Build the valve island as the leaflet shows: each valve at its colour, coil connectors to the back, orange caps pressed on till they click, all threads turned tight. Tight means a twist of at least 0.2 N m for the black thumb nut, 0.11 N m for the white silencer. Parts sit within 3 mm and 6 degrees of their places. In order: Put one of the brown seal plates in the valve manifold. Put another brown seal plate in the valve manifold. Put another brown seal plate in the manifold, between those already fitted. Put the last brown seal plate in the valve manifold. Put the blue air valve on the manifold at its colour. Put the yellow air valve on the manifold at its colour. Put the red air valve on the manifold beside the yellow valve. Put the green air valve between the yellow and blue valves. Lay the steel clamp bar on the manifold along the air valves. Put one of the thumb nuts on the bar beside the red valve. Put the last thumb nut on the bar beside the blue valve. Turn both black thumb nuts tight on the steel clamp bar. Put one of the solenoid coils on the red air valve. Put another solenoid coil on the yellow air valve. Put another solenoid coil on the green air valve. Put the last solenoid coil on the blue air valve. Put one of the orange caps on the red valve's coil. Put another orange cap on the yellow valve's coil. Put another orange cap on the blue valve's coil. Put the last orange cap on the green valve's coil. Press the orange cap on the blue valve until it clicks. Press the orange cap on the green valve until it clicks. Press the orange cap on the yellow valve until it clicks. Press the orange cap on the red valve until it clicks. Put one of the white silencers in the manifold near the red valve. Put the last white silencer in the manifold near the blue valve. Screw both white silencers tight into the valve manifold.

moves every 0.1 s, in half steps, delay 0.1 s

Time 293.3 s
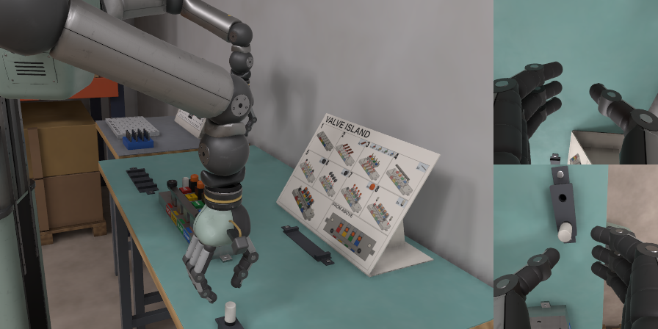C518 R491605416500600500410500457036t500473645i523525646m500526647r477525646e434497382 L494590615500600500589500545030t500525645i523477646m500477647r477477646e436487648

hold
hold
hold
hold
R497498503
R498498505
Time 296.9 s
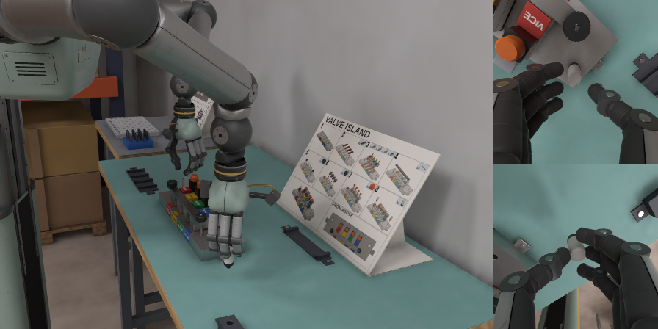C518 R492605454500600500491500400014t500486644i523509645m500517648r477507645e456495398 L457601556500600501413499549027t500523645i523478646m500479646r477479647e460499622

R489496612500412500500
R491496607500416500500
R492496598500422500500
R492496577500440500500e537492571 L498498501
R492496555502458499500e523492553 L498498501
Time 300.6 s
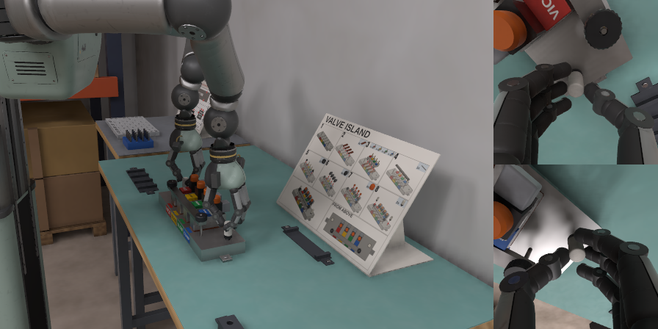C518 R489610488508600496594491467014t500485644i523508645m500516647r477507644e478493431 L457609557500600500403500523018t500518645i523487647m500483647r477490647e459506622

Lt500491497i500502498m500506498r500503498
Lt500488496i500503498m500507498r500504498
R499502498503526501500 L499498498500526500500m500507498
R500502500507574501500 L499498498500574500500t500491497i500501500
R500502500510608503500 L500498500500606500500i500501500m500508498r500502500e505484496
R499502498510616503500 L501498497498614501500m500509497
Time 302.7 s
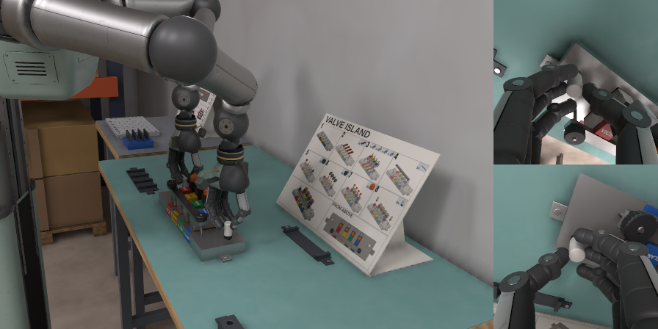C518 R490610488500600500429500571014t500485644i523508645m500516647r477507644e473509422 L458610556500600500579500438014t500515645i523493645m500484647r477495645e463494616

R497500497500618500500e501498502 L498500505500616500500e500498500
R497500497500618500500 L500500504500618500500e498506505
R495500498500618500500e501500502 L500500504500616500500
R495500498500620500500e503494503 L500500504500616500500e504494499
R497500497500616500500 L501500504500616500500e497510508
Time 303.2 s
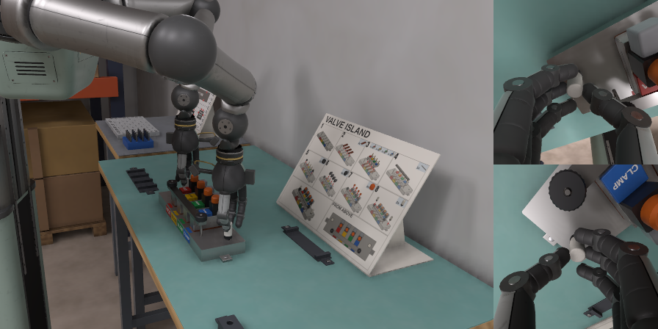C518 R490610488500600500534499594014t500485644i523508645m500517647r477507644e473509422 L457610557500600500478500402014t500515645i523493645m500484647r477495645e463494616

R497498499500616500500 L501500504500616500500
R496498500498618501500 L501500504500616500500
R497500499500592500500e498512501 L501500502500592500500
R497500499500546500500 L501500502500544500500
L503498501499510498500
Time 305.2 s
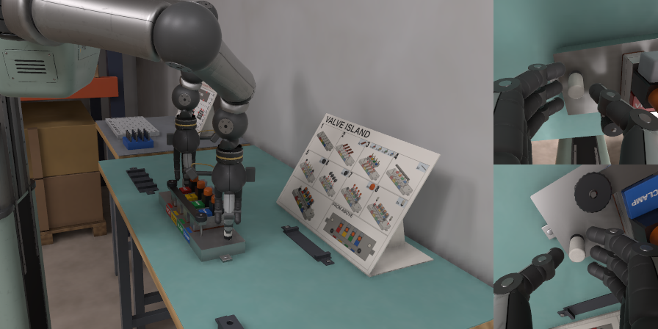C518 R490610488500600500483500598028t500477645i523520646m500523646r477520646e475504424 L458610557500600500533500406029t500524645i523480646m500478647r477480646e461500620

R499498503500386500500 L498498501502384499500i500499500e498514505
R498498501500386500500e509474516 L497500499500384500500
R497498499500386500500 L497500499500384500500
R495498498500386500500 L498498501502384499500
R496498500500386500500 L496498500502384499500e497512503
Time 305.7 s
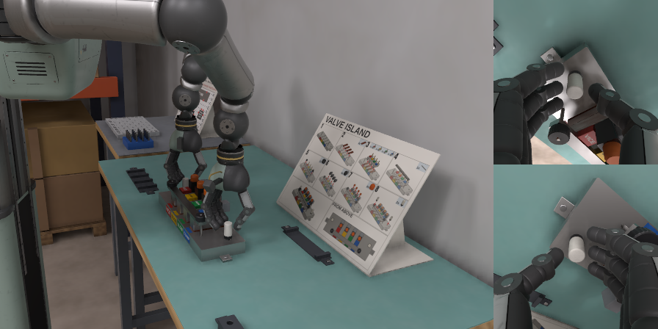C518 R490610488500600500405500530027t500477645i523521646m500522646r477521646e476498426 L458610557500600500599500488028t500524645i523479647m500478647r477479646e460505622

R498498501499386498500 L497498499501384497500
R498498501499386498500 L499498498501384497500
R498498501500388500500e502496506 L498500501500386500500e498504501
R496500500500386500500r500503501e501502502 L497500499500384500500e504490499
R499498498500384500500e500506500 L499498498502382499500r500499500
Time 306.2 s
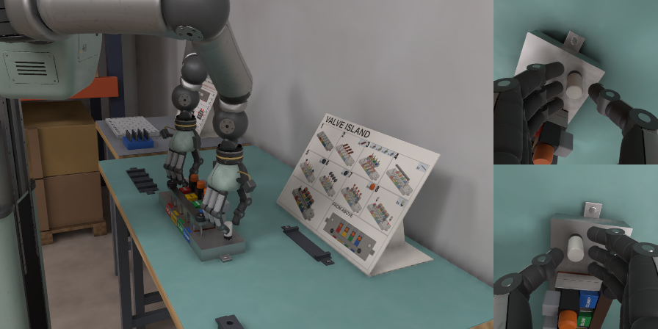C518 R490610488500600500428500431027t500477645i523521646m500522646r477521646e477494429 L458610557500600500557500583028t500524645i523479647m500478647r477479646e458508623

R499498498500384500500r500501500 L497498499502382499500
R498498501500386500500e501504502 L498498501499382498500e497500503
R497498503499388498500 L498498501499384498500e503486497
R498500501499386498500e501502504 L497500499500384500500
R497498499500386500500e500504500 L497500499500384500500
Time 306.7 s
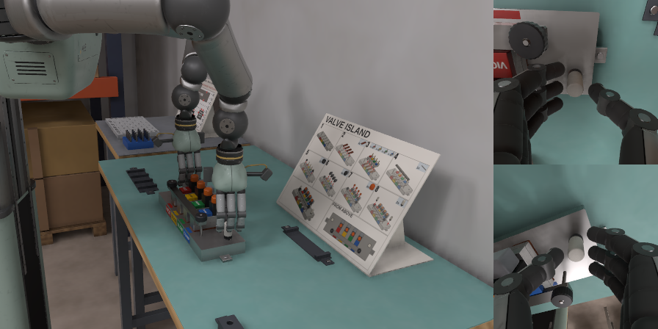C518 R490610488500600500529500404027t500477645i523521646m500522646r477522646e477493429 L458610557500600500450500587028t500524645i523479646m500478647r477478646e459507623

R497498499500388500500 L497498499502386499500
R498498501500396500500 L498498501502394499500e498508501
R498498501500434500500 L498500501499434498500
L498498501499476498500
hold
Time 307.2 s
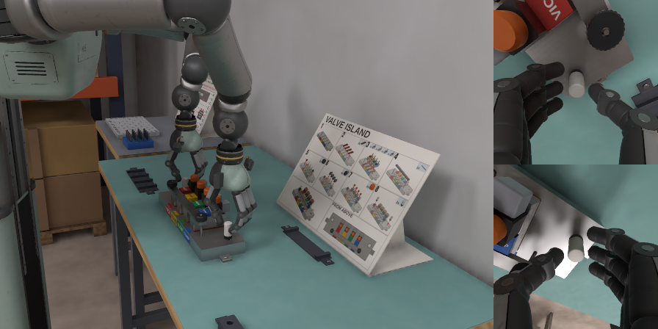C518 R490610488500600500590500457027t500477645i523521646m500522646r477522646e477491431 L458610557500600500402500521028t500524645i523479646m500478647r477478646e458510624

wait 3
R497500499
hold
hold
R499498498
hold
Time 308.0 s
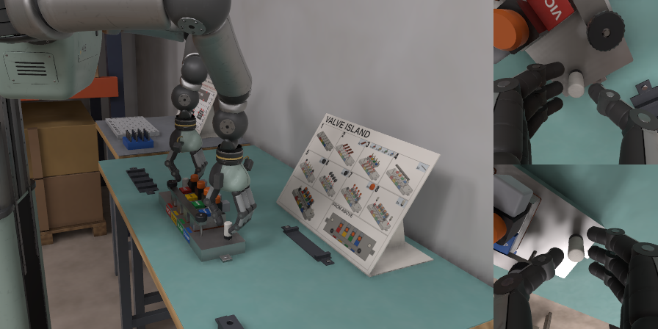C518 R490610488500600500590500456027t500477645i523521646m500522646r477522646e477491430 L458610557500600500402500520028t500524645i523479646m500478647r477478646e458510624

hold
Rt500503500i500498500m500497500r500497500 Lt500496500i500503500m500504500r500503500
Rt500504500i500496500m500496500r500496500 Lt500495500i500504500m500505500r500505500
Rt500504500m500496500r500496500 Lt500495500i500505500m500505500
Rt500504500i500496500m500496500r500496500 Lt500495500i500505500m500505500r500505500
Rt500504500i500496500m500496500r500496500 Lt500495500i500505500m500505500r500505500
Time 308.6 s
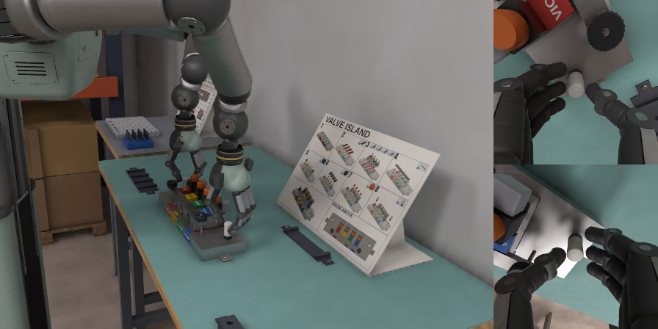C518 R490610488500600500590500456020t500480645i523518646m500518646r477519646e477491430 L458610557500600500402500520020t500520645i523482646m500482647r477482647e458510624

Rt500499500i500496500m500496500r500496500 Lt500499500i500505500m500505500r500505500
Rt500499500i500496500m500499500r500496500 Li500505500m500500499r500505500
Ri500496500m500501500r500496500 Lt500497499i500500499m500503499r500501500
Ri500496500r500496500 L498500501t500492497i500501499m500505498r500501499
Rt500503499i500501500m500498500r500500499 Lt500488496i500502499m500507498r500502498
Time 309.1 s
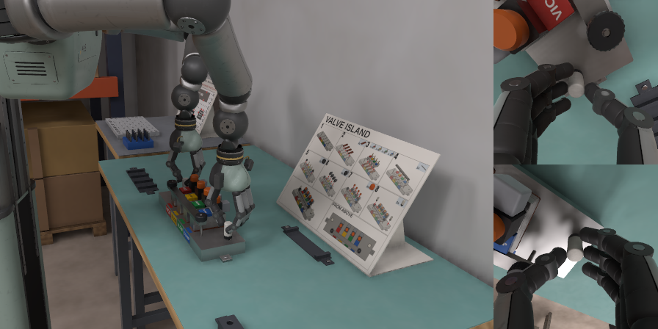C518 R490610488500600500590500456018t500481645i523513646m500516647r477513646e477491430 L458610557500600500402500520017t500518645i523489646m500484647r477488647e458510624

Rt500508498i500499499m500495499r500499499 Lt500488495i500503499m500507498r500503498
Rt500511496i500497498m500493498r500497498 Lt500489496m500508498
R497498499500526500500t500510496m500493498 L500498500500526500500
R499498498500572500500 L500498500500574500500m500509497
R499498498500606500500m500492497 L500498500500606500500
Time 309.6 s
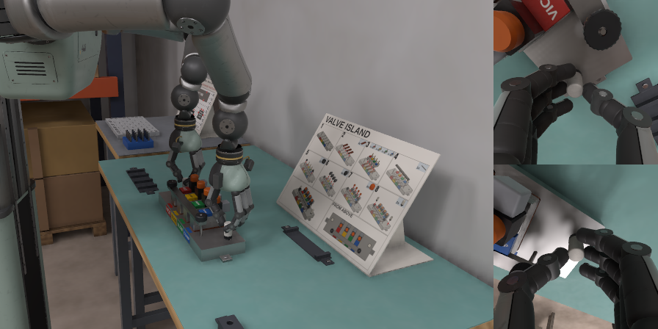C518 R490610488500600500586500449014t500484644i523509645m500516647r477509645e477492430 L457610557500600500404500528014t500515645i523491645m500484647r477491645e458510624

R499498498500616500500t500508497i500499500r500499500 L499498498500616500500e507484491
R499500498500616500500 L499498498500620500500
R501498497500618500500 L499498498501620502500e509482490
R500498496500616500500m500493498 L499500498501618502500
R499498496500616500500t500509497e498518494 L499498498500618500500e506482493
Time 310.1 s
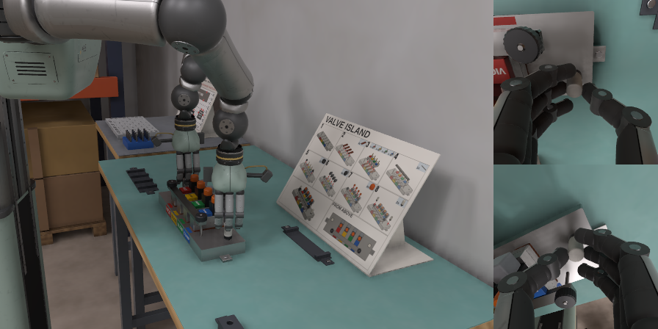C518 R490610488500600500498500400014t500484644i523508644m500515647r477508644e476499426 L458610557500600500478500598014t500515645i523491645m500483647r477491644e459506622

R499498496499618498500 L497498499500618500500
R499500496499618498500 L497500499501618502500e508482493
R498500494500618500500m500492497 L497498499501618502500
R498500494500616500500 L496498500500616500500e505482491
R497500493500616500500 L496498500500616500500
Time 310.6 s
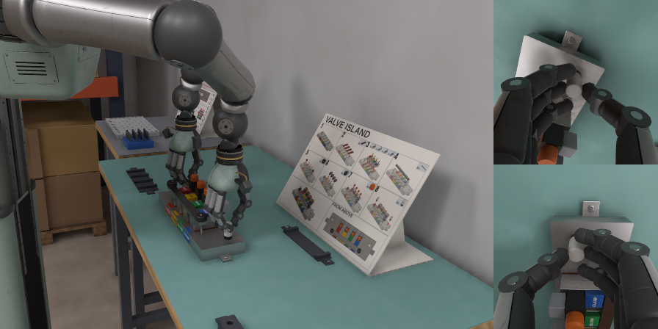C518 R490610488500600500410500457014t500484644i523508644m500516647r477508644e475505424 L458610557500600500578500562014t500515645i523491645m500483647r477491644e461502620

R498498494500616500500 L496500501500618500500e508476488
R496500495500616500500 L496498501500618500500
R496500495500618500500e501502502 L496498501500620500500t500491497i500501500m500511497
R494500496500618500500m500490497r500499500e503490503 L496498501501618502500
R495500498498616501500 L497498503500616500500
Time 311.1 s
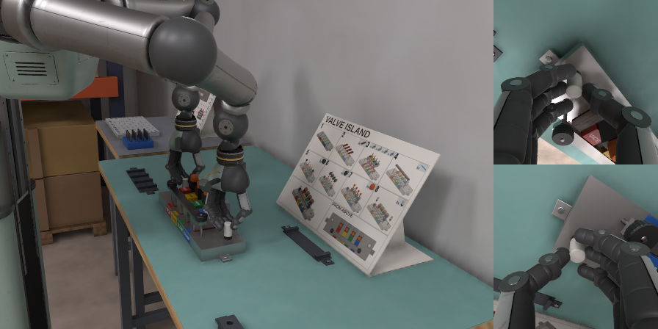C518 R490610488500600500421500561014t500485644i523508644m500517647r477508644e473509422 L458610557500600500590500457014t500515645i523491645m500483647r477491644e463496617

R495498498500614500500i500499500m500488496e501500504 L497498503500616500500e499504503
R496500500500616500500e501498504 L497500503500618500500
R497500499500618500500 L499500503500618500500
R497498499500616500500t500506498e501498504 L499500503500618500500e495506504
R497498499500616500500 L499500503500618500500
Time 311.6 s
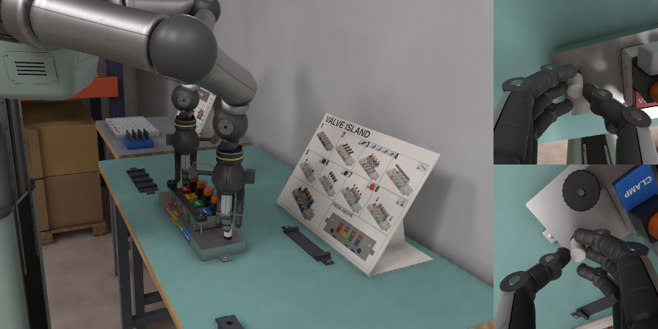C518 R490610488500600500519500598014t500486644i523507644m500518647r477507644e473510422 L457610557500600500502500400014t500516645i523492645m500484648r477491644e464494615

R500500500500616500500e500504500 L500500504500618500500
R499500498500618500500m500487496e502498506 L500500504500618500500
R499498498499618498500e503498507 L499500503500618500500
R501500497499588498500 L501500502500588500500
R500500496500542500500t500507497r500499500 L501498502500542500500
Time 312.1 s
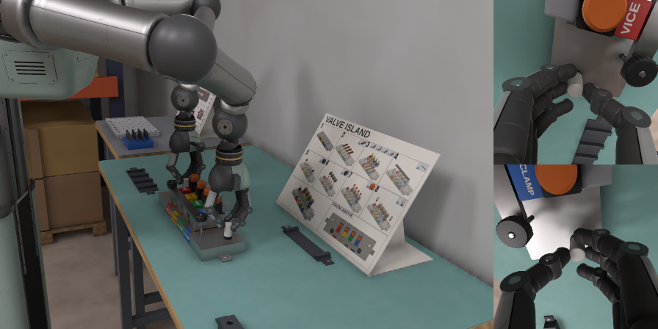C518 R489610488500600500596500527014t500485644i523507644m500517647r477507644e473509422 L457610557500600500411500455014t500515645i523492645m500484648r477491644e464492614

hold
hold
Rt500506497m500492497 Lt500493497m500507497
Rt500502499m500497499 L501500502500496500500t500497499m500503499
R499500496498492501500t500499500m500501500r500501500 L501500502500492500500t500501500m500499500
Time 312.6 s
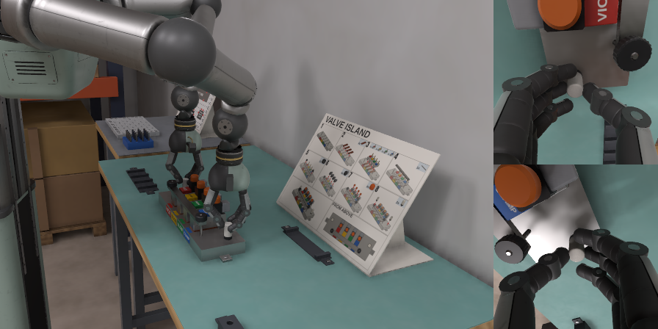C518 R490610488500600500600500508014t500484644i523507644m500516647r477506644e473510422 L457610557500600500404500472014t500516645i523492645m500484647r477491644e464491613

R499500496498480501500i500501500 L501498502502480499500i500499500r500499500
R498498501500442500500t500499500i500502500m500501500r500502500e505488507 L501500502502442499500i500498500m500499500r500498500
R498498501502404499500t500499500m500501500r500502500 L500500500499404498500t500500499m500499500
R499498503500386500500t500497500i500504500m500503500r500504500e507476508 L500498500499386498500t500502499i500496500m500496500r500496500
R496498501500386500500t500494500i500510501m500506499r500510501 L498498501500384500500t500506499i500491501m500494500r500492501
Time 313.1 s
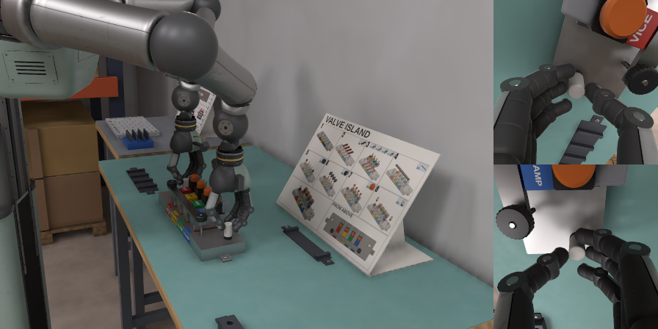C518 R490611487500600500582500557018t500483645i523509644m500519647r477508644e474508422 L458610557500600500431500427019t500519646i523490645m500482648r477489644e464493615

R496496501500386500500i500510501r500511501 L498500501500384500500t500506499i500490501m500496499r500491501
R498498501500386500500i500509502m500502500r500509502e507480512 L497500499502386499500t500504500i500492501r500493502
R498498501500384500500m500499500 L496498500502384499500t500501500r500496501
R498498501500386500500i500503501r500503501 L497498499501384497500i500498501e497514510
R498498501500386500500e509474516 L497500499501386497500r500498500
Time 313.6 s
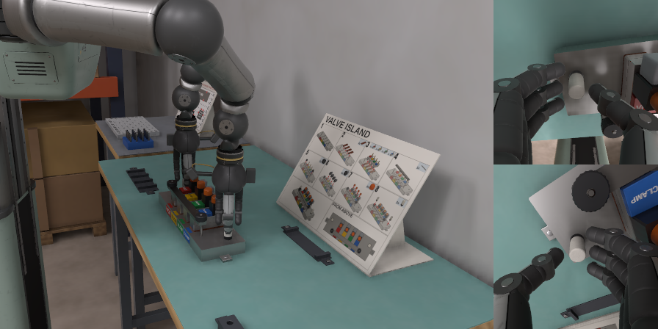C518 R490610488500600500487500599028t500477645i523520646m500523647r477520646e475502424 L458610557500600500534500406028t500524645i523480646m500478647r477480646e462499619

R498498501500384500500 L498498501500384500500
R498498501500384500500 L498498501500382500500
R498498501500384500500 L498500501502384499500e496518506
R496500500500384500500 L497500499502384499500
R497498499499386498500e502494506 L497498499499384498500e493514505
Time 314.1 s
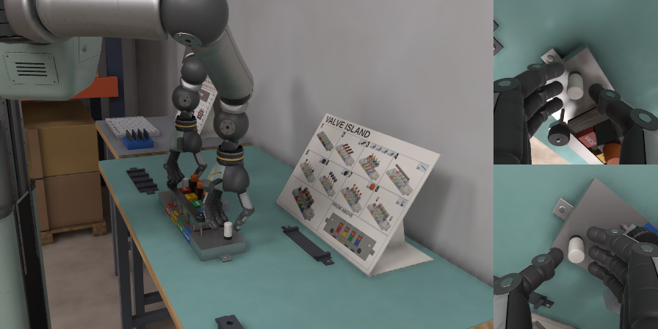C518 R490610488500600500406500534027t500477645i523521646m500522647r477521646e477496428 L458610557500600500599500487028t500524645i523479647m500478647r477478646e460504621

R497498499499384498500 L497498499499382498500
R498498501500384500500e501502502 L497498499500384500500
R498498501500386500500 L497500499500386500500
R496500500500386500500r500503501e501502502 L497500499502384499500r500499501
R497498499500386500500r500501500e501506502 L497498499502384499500e504494494
